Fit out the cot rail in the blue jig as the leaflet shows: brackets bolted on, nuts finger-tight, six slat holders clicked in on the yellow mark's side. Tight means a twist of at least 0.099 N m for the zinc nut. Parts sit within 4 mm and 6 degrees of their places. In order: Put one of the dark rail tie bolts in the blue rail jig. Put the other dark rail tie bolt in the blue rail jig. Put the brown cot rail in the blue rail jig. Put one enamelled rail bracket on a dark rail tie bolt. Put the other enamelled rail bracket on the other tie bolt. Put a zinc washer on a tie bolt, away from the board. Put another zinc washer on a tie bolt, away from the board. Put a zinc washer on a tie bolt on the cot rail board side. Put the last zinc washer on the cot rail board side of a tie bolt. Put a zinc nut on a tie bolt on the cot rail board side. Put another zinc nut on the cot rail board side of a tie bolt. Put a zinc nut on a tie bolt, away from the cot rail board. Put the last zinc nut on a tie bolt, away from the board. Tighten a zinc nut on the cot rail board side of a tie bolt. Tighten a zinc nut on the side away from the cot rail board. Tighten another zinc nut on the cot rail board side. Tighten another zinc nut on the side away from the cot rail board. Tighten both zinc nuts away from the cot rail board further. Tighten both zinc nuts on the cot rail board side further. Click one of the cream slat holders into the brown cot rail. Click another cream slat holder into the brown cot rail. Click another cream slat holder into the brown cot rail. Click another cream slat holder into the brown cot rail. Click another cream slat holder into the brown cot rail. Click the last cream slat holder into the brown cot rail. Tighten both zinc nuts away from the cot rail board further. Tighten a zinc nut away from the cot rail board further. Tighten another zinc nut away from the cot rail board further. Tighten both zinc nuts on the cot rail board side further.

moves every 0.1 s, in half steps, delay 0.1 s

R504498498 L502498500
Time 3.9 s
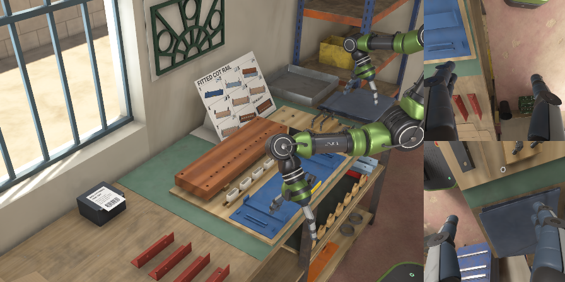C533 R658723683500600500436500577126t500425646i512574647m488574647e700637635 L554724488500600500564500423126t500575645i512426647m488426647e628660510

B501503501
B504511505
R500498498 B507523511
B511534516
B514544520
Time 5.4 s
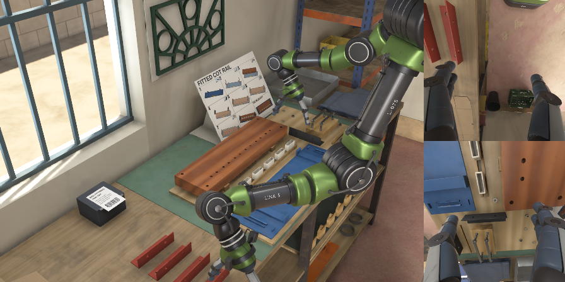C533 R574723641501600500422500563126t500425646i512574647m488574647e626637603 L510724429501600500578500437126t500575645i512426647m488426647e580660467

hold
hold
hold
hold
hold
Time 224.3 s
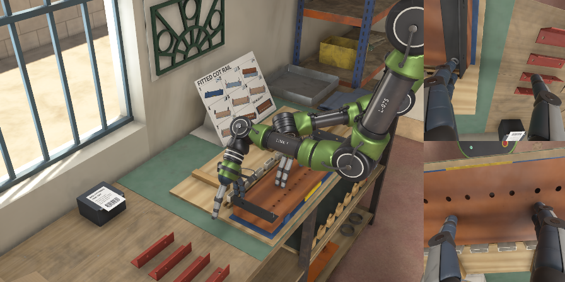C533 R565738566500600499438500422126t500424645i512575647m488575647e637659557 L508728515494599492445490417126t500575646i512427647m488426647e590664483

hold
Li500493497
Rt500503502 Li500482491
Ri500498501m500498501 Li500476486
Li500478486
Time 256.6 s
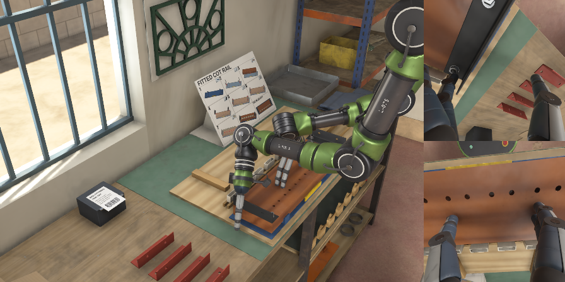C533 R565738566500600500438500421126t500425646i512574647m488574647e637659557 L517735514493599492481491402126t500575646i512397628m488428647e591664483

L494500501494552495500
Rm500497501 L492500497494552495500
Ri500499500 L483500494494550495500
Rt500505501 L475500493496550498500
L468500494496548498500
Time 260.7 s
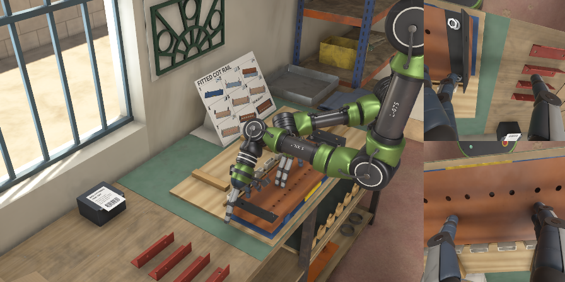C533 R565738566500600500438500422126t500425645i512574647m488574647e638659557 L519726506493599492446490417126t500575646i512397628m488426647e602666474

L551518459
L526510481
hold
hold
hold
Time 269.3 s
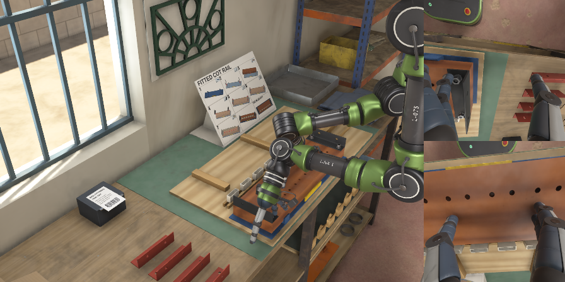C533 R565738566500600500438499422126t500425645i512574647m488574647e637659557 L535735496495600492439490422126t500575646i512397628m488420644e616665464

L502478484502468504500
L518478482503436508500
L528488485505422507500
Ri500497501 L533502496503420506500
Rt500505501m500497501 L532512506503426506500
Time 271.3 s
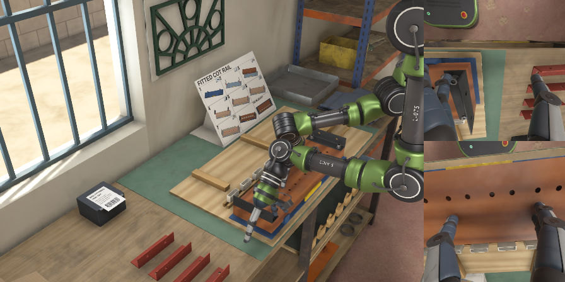C533 R565738566500600500438500422126t500425645i512575647m488574646e637659557 L533735496495599491433490427126t500575646i512397628m488417643e616665464

L528490485503424506500
L533502496503422506500
L534512504503426506500
L529516509502448504500
L523516511500474502500
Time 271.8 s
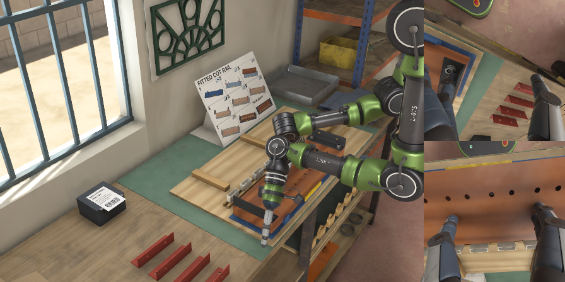C533 R565738566500600500438500422126t500425645i512574647m488574647e637659557 L538733493494599492477490403126t500575646i512397628m488426647e614666465

L509512513498506498500
L498506514498528496500
L493502511496542496500
L495500507496550496500
L496500504497552494500
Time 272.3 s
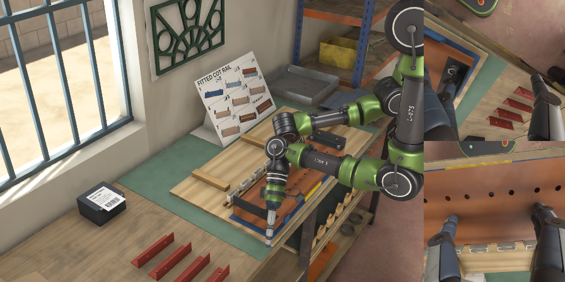C533 R565738566500600500438499421126t500425645i512574647m488574647e638659557 L538735496493599491478490403126t500575646i512397628m488431648e613666466

Rm500497501 L498500498495554493500
L497502492495554493500
L493502489495556493500
L489502489493558491500
Rt500505502 L487500488493552491500
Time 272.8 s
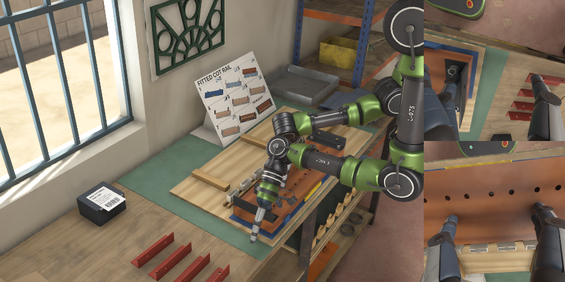C533 R565738566500600499438499421126t500424645i512574647m488574647e638659557 L533735497492599492449490415126t500575646i512397628m488431649e615665465

Ri500497501 L502490482496520496500
L519480474500480500500
Rt500505502 L535480472502450502500
Ri500497502m500496501 L536488482504434504500
L535502496506428505500
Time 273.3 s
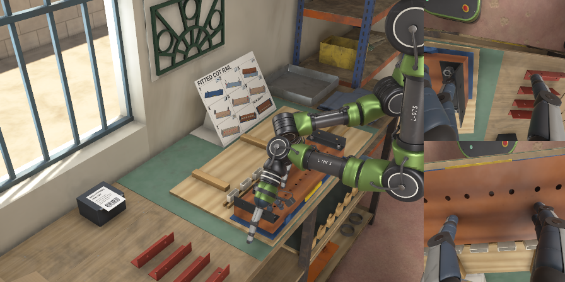C533 R565738566500600500438500422126t500425646i512574646m488575646e638659557 L534733494493599491448489415126t500575646i512397628m488429648e616665464

L529512507506430505500
Rm500496502 L527518511504450502500
L523516511500476500500
L511510511498506498500
Rm500495502 L499504512498528498500
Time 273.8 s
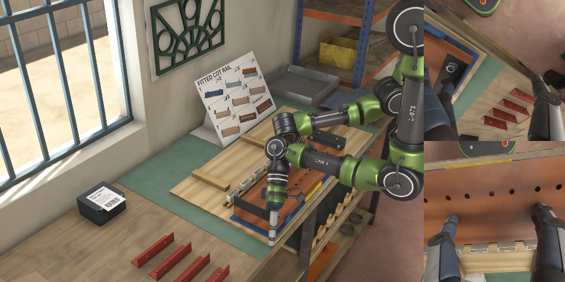C533 R565738566500600500438500421126t500425646i512575647m488574646e637659557 L540735494494599491488491401126t500575646i512397628m488426647e613666466

L491500511496542496500
Ri500496501 L489498507496548496500
L490498503496550496500
L490498497496550496500
L487500492496550496500
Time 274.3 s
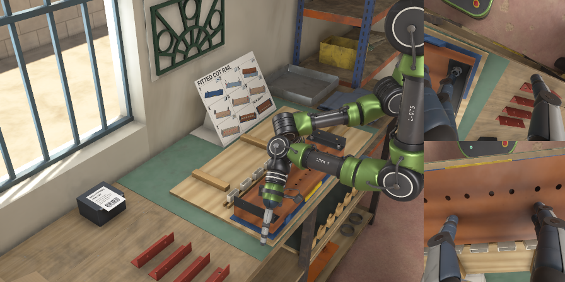C533 R565738566500600499438500421126t500425646i512574647m488574647e637659557 L538735497494599491464490407126t500575646i512397628m488424646e614666465

L479500492496550496500
L470498495496550496500
L466496496496546498500
L475484491498522500500
L488470485500498502500
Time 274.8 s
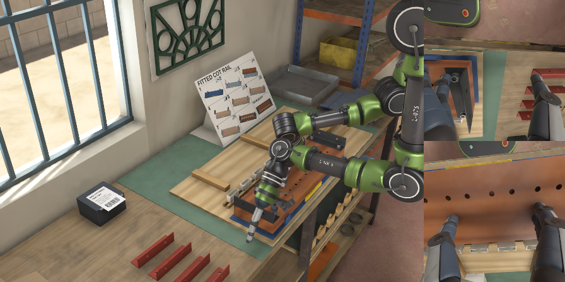C533 R565738566500600500438500422126t500425646i512574646m488574646e637659557 L533735496495600492434490425126t500575646i512397628m488416642e616665464

L493468491500480504500
Rt500504501 L493474505500476504500
L490480517500478502500
L490484519500482502500
Rt500504502 L492488513500488500500
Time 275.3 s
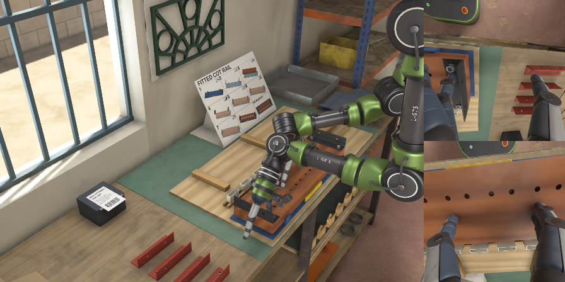C533 R565738566500600500438500422126t500425645i512574646m488574647e637659557 L531730495494599491441489420126t500575646i512397628m488426647e615666465

hold
hold
hold
L508502499502490502500
L517506496502478502500
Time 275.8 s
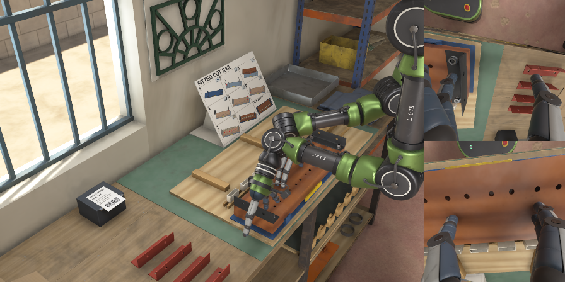C533 R565738566500600500438500422126t500425645i512574647m488574647e637659557 L530728497494599491445489417126t500575646i512397628m488426647e612666467

L527510491504466504500
L534512488504456504500
L540514486504448504500
L540516486504446504500
L535522490504454504500
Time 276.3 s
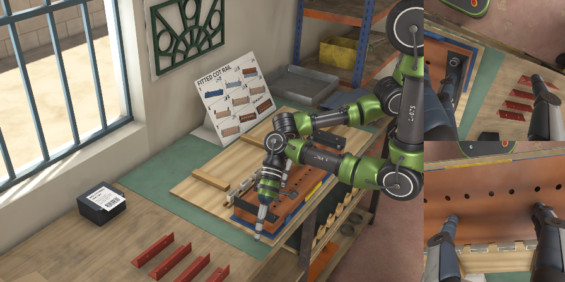C533 R565738566500600500438500422126t500425645i512574647m488574647e637659557 L535730495493599492467490406126t500575646i512397628m488426647e613666466

L527526491502466504500
L522524499
L518518504500494500500
L509508511500512498500
Rt500505502 L499504512498530496500
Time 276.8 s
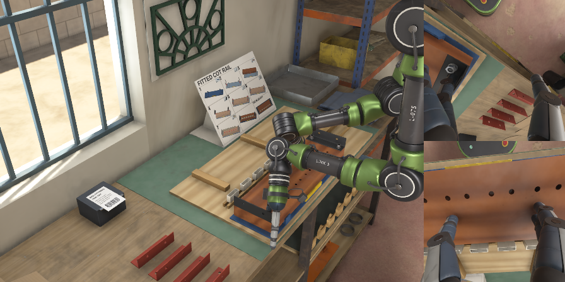C533 R565738566500600500438500422126t500425645i512574647m488574647e637659557 L541735494493599492490491401126t500575646i512397628m488426647e614666465

L493500511496542496500
L493500507496548496500
L494498501494550495500
L492498497494552495500
L485498494494552495500
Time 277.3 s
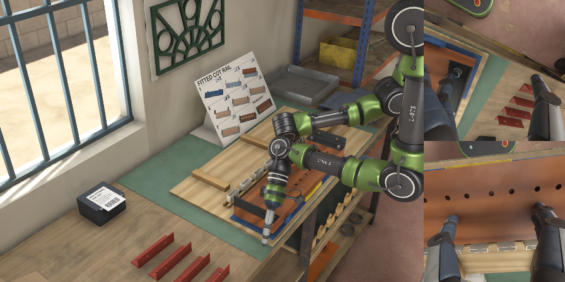C533 R565738566500600499438500421126t500425645i512574647m488574647e637659557 L539735496493599492465490407126t500575646i512397628m488423645e615665464

L477498493496550496500
L468498494496550498500
L466496494496542498500
Rm500495502 L483490490498508502500
L502482482502468504500
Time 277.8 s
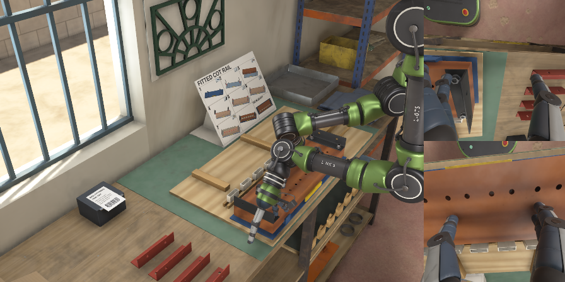C533 R565738566500600500438500422126t500425645i512574646m488574647e637659557 L534735495494599492435490425126t500575646i512397628m488418643e617665463

L518482482505438507500
L526492485505424507500
L530504497505420507500
L532512506503424506500
Ri500496502 L529514511502448504500
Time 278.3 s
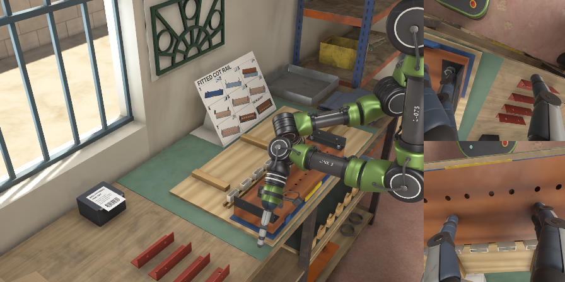C533 R565738566500600500438500422126t500425645i512574646m488574647e637659557 L537733493493600493468491406126t500575646i512397628m488426647e616665464

L523514511
Rt500504502 L509508513498506498500
L498504514498528496500
Rm500495502 L492500513496544496500
L493500509496550496500
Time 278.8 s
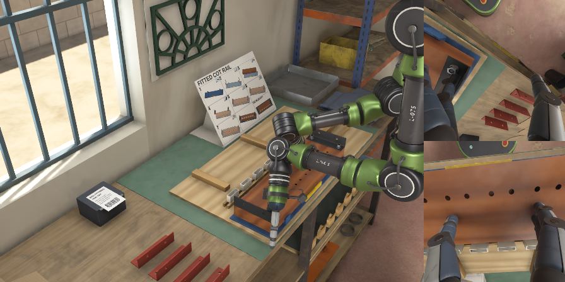C533 R565738566500600500438500421126t500425646i512574647m488574647e637659557 L540735495493599492485491402126t500575646i512397628m488429648e614666465

Rt500505502 L494500501494552495500
Ri500497501 L494500495495552493500
L489498491494552495500
L479498492496550496500
L470498495496550498500
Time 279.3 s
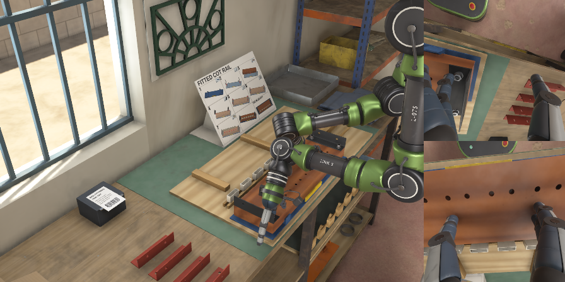C533 R565738566500600500438500422126t500425646i512574647m488574647e637659557 L538735496494599492452490413126t500575646i512397628m488421645e616665463

L466496496496544498500
L481490490498510502500
L502482482502470504500
L518484482503438506500
L528492485503424506500
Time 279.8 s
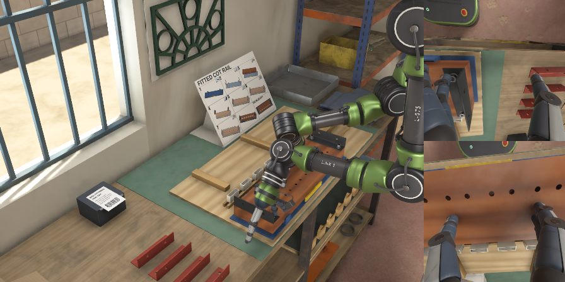C533 R565738566500600500438500422126t500425646i512574647m488574647e637659557 L534734494494600493438490422126t500575646i512397628m488420644e617665463

L530504497503420506500
L534512506503426506500
L529516511504448504500
L523514511
Rt500504501 L509508511498506498500
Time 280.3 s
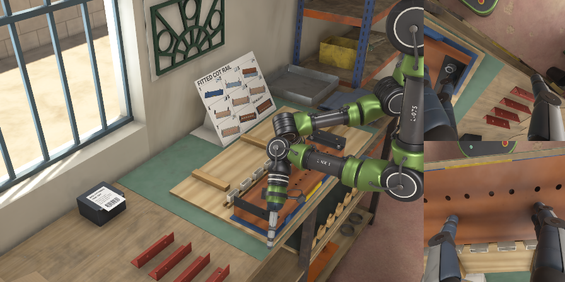C533 R565738566500600500438500422126t500425646i512574647m488574647e637659557 L540735493493599492486491401126t500575646i512397628m488426647e615666465

L499502512496528496500
L493500511497544494500
Rm500495501 L493500509496550496500
L494500503494552495500
L494500497494552495500
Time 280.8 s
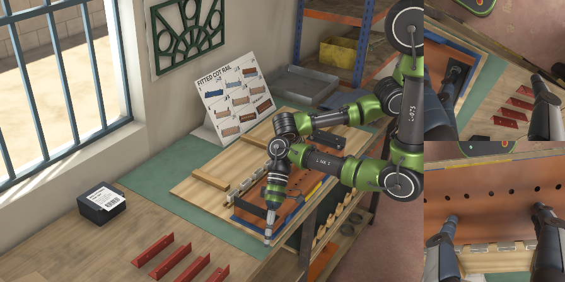C533 R565738566500600499438499421126t500425645i512574647m488574647e638659557 L539735496493599493472491404126t500575646i512397628m488426647e614666465

L487498492494552495500
L479498492496550496500
Rt500504502m500496502 L469498492496550498500
L466498494496544498500
L481490490498510500500
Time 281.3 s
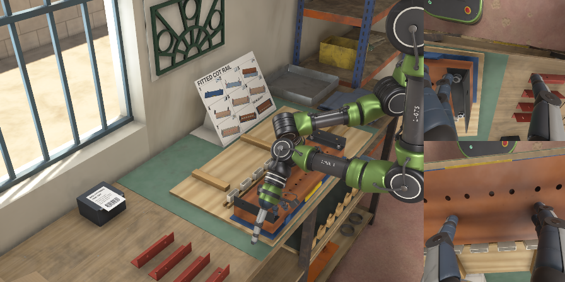C533 R565738566500600499438500422126t500425645i512574646m488574646e637659557 L536735496494600492440490420126t500575646i512397628m488419644e617665463

Rt500504502m500495502 L502482484502470504500
L518484482503438506500
L528492485503422508500
Rm500496502 L533504496503420506500
Ri500496501 L532512506503426506500
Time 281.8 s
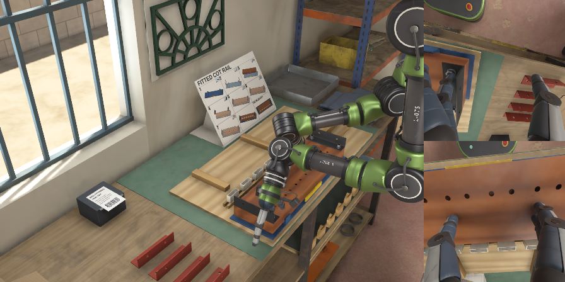C533 R565738566500600500438500422126t500425646i512574647m488574646e637659557 L536733493493599492457490410126t500575646i512397628m488425646e616665464

L523512507504448504500
Rm500496502 L511506505
hold
hold
Ri500497502
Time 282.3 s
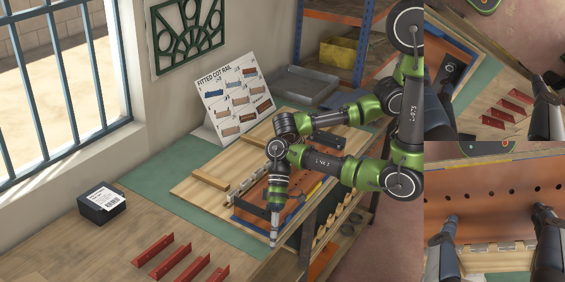C533 R565738566500600500438500422126t500425646i512574646m488574647e637659557 L540735493492599492490491401126t500575646i512397628m488425647e614666465

hold
L504502502
L511506505
L511506509498508498500
L503504512498522498500
Ri500497501 L495500511496536496500
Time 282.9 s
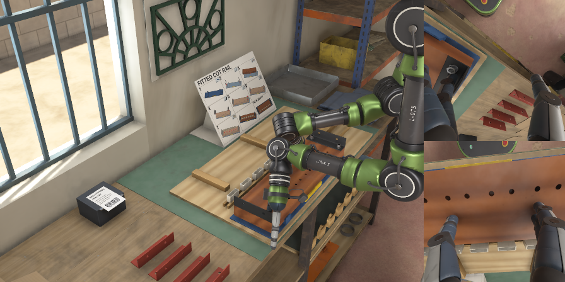C533 R565738566500600500438500422126t500425646i512574647m488574647e637659557 L541735494493599492488491401126t500575646i512397628m488427647e614666465

L493500509496546496500
L493500505494550495500
L494500499494550495500
Rm500496501 L489500495494550495500
L481498492496550498500
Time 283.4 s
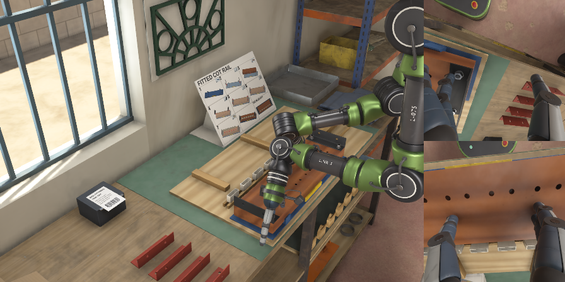C533 R565738566500600499438499422126t500425646i512574647m488574647e637659557 L538735496493599492458490410126t500575646i512397628m488422645e615665464

Ri500497501 L473498493496550498500
L464498496496550498500
L472494495498526500500
Ri500497501 L491486487500486502500
L510482481503450506500
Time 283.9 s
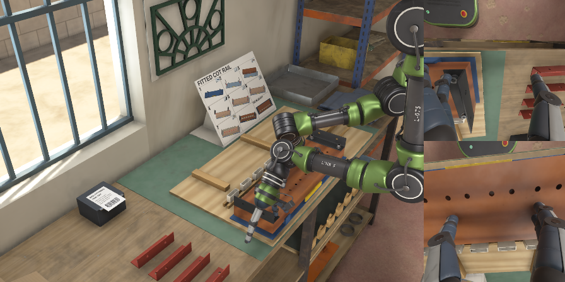C533 R565738566500600500438500422126t500425646i512574647m488574646e637659557 L533735495494600492433490426126t500575646i512397628m488418643e617665463

L524488483503428506500
L531498491503422506500
L532510502503420506500
Rm500497502 L531514510504436504500
L527514511502460502500
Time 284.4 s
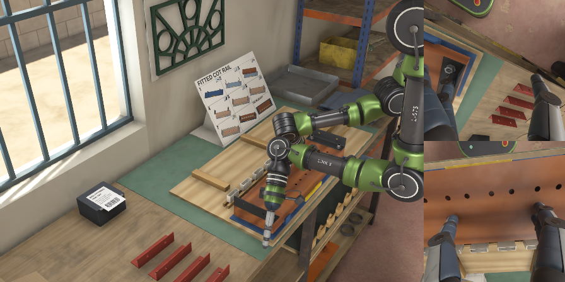C533 R565738566500600500438500422126t500425646i512574647m488574647e637659557 L539734493493599492479491403126t500575646i512397628m488426647e615665464

L517510512500492500500
L503506512498518498500
Rm500496501 L495502511498536496500
Ri500498501 L493500511496546496500
L493500505494550495500
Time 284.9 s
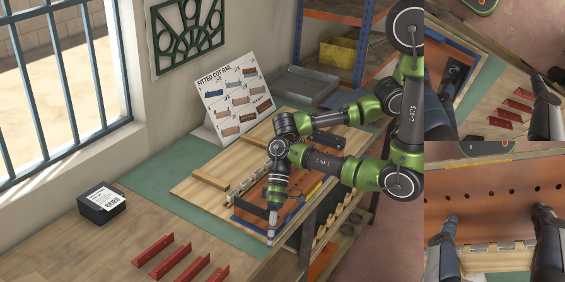C533 R565738566500600500438500422126t500425646i512574647m488574647e637659557 L539735496493599493478491403126t500575646i512397628m488427647e614666465

Rt500504501 L494500499494552495500
L489500493494552495500
L481498492494550495500
L473498493496550496500
L466500496496550498500
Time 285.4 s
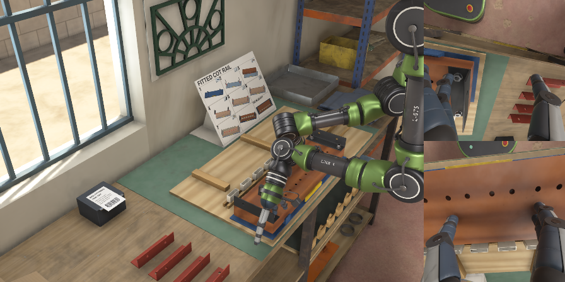C533 R565738566500600500438500422126t500425645i512574646m488574646e637659557 L537735496494599492446490416126t500575646i512397628m488420644e616665463

Ri500497501 L473496493498528500500
Rt500503502 L492486485500488504500
L512484481501452506500
L526488483503428506500
L531498491503422506500
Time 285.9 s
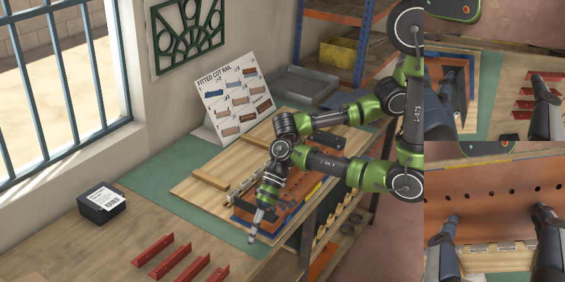C533 R565738566500600500438500422126t500425646i512574646m488574646e637659557 L535733493493600493446490416126t500575646i512397628m488424646e617665463

L532508502503420506500
L531514510504436504500
L527514511502460502500
L517510512500492500500
L503506512498518498500
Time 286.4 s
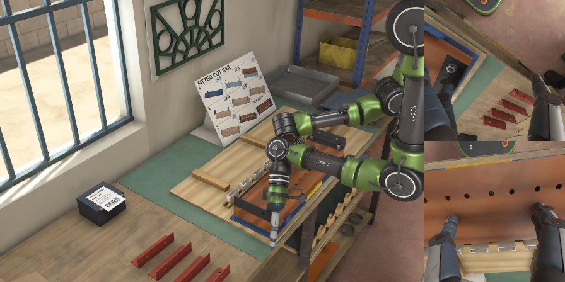C533 R565738566500600500438500422126t500425646i512574646m488574647e637659557 L541735494493599492490491401126t500575646i512397628m488426647e614666465

L495502511496536496500
L493500509496546496500
L491500505494550495500
L492500499494550495500
Rt500504501 L489500495494550495500
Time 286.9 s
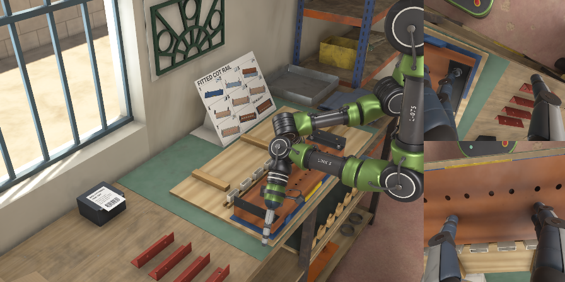C533 R565738566500600500438500422126t500425646i512574646m488574646e637659557 L539735496493599492465490407126t500575646i512397628m488422645e615665464

L483500492494550495500
L475498493496550496500
L466498496496550498500
Ri500497502 L473494493498528500500
L492486485500490502500
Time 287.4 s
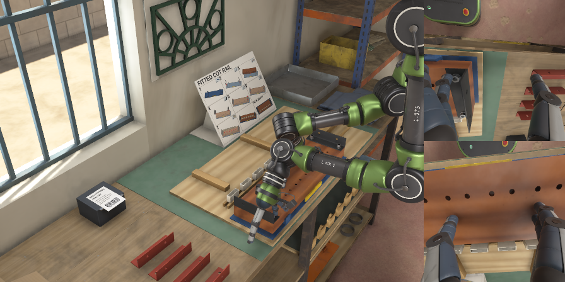C533 R565738566500600500438500422126t500425645i512574646m488574646e637659557 L534735496494600493435490425126t500575646i512397628m488418643e617665463

L512484481501452506500
Rm500496502 L524488483503430506500
Rt500503502 L531498491503422508500
L532510502503420506500
Ri500497501 L531516508504436504500
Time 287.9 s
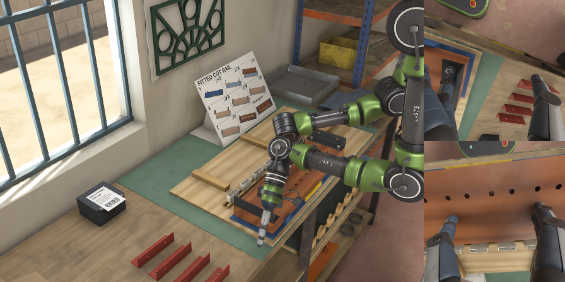C533 R565738566500600499438499422126t500425645i512574647m488574647e637659557 L537733493493599492468491406126t500575646i512397628m488426647e616665464

L525514511502460502500
L517510512500492500500
L503504512498518498500
L495502511496536496500
L493500509496546496500
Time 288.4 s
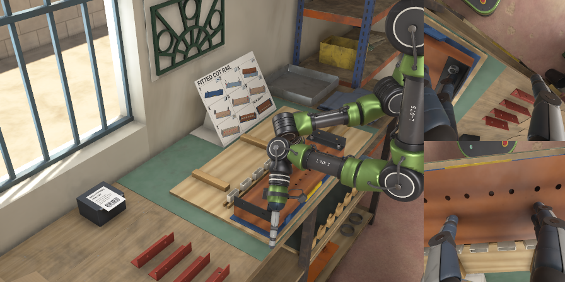C533 R565738566500600500438500422126t500425646i512574647m488574647e637659557 L540735495492599492484491402126t500575646i512397628m488426647e614666465

Ri500498500m500497501 L493500505496550496500
L494500499497550494500
Rt500504501 L491500493494550495500
L481498492494550495500
L473498493494550497500
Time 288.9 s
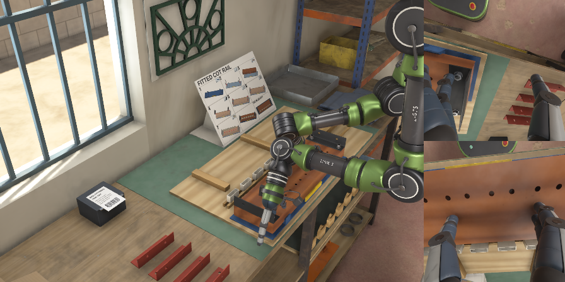C533 R565738566500600500438500422126t500425646i512574646m488574647e637659557 L538735496493600492452490413126t500575646i512397628m488421645e616665463

L464500496494550497500
L470494495496536500500
L481480486498510502500
Ri500497502 L491472489500486502500
L494470499500476502500
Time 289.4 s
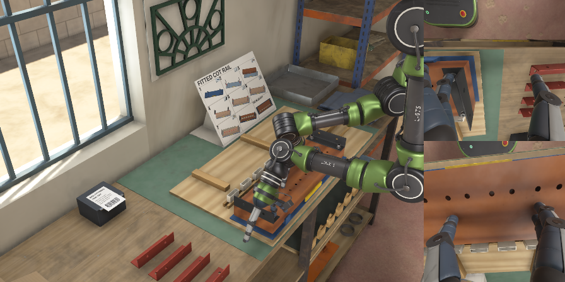C533 R565738566500600500438500422126t500425645i512574646m488574646e637659557 L533733494494599492433490426126t500575646i512397628m488423645e617665463

Rm500496502 L490474513502476502500
L490478517502480502500
L490484515500484502500
L495490509
Rt500503502
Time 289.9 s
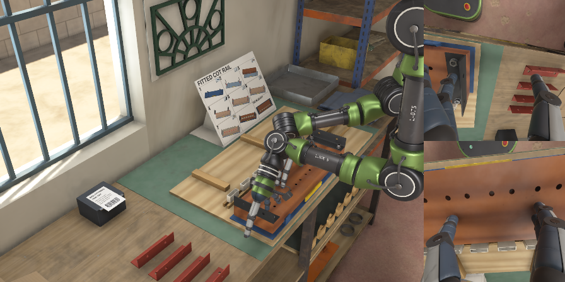C533 R565738566500600499438499422126t500425645i512574647m488574647e637659557 L530728496493599492445490417126t500575646i512397628m488426647e614666466

Rm500496501
hold
Rm500496501
R506508503m500496501
R506480503
R507448509
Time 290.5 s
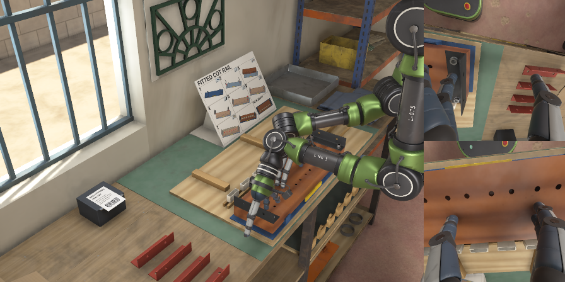C533 R565738566500600500438500422126t500425646i512574647m488574647e637659557 L530728497493599492446489416126t500575646i512397628m488426647e613666466

R520432536502502498500m500498501
R538436571502504498500t500498499i500501499m500502499
R560460609504506496500i500502499m500503499
R572478631504508496500m500503499 L506496505
R574490643506508497500 L517488528502500500500
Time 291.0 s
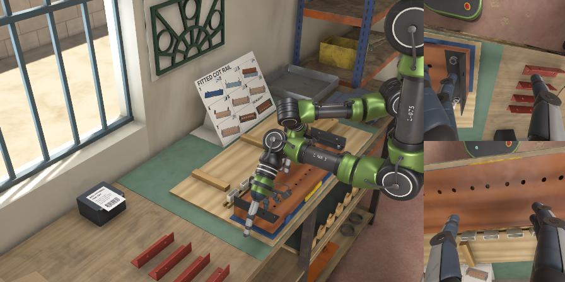C533 R570728576501600501437501423126t500426646i512572647m488572647e644662559 L530728497493599492446489416126t500575646i512397628m488426647e613666466

R574494647506508497500 L534480558502502500500
R576496647506506497500 L552480590506504499500
R576496647506508497500 L564486612508506499500
R576496647506508497500 L572494625510508497500
R576496647507508495500 L576498629510508497500
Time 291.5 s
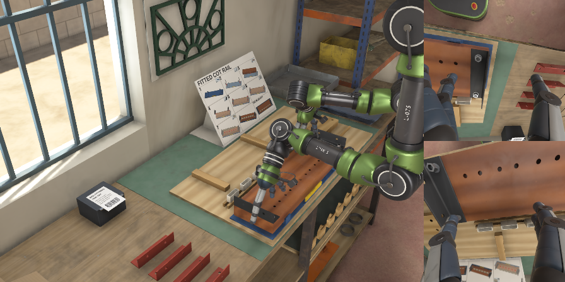C533 R585726607503600504433505426126t500425646i512574647m488574647e653664565 L537725510493600494445491417126t500575646i512397628m488426647e611666466

R576496645507508495500 L578500632511510495500
R574498643506506497500 L577500634511510495500
R564508626506504497500 L577500634511510495500
R553516603506504499500 L577498634511508495500
R533514562504502498500 L576498631513508495500
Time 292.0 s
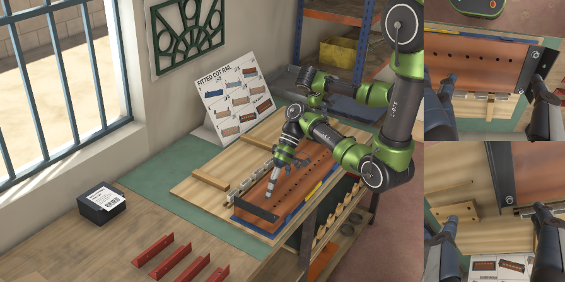C533 R600726638506600506429509430126t500425646i512574647m488574647e654663572 L553725538495600501439498421126t500575646i512397628m488426647e604666474

R517508530 L576502631511508495500
L574514627507506495500
L569530619501502494500
L554548593495496493500
L535558562489492495500
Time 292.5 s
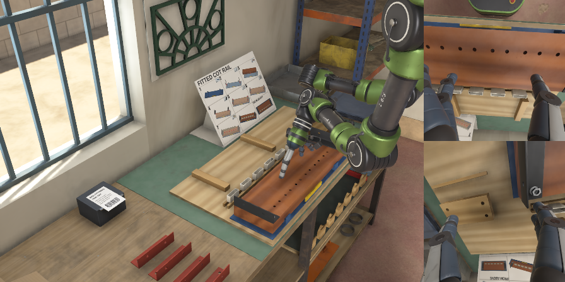C533 R604728646507599508428510431126t500425646i512574647m488574647e654663575 L568727566497600506435503424126t500575646i512397628m488426647e601664492

L518546532491492495500
L509524513494496497500
hold
L500500496
hold
